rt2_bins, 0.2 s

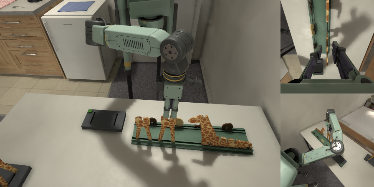R 726 -15 232, 0 0 -100, 97 -25 0, 31. Base. Camera 1120 -151 704, -72 6 -69, 13 99 -5

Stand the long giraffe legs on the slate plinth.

0 128 128 125 128 129 126 190 128 128 128
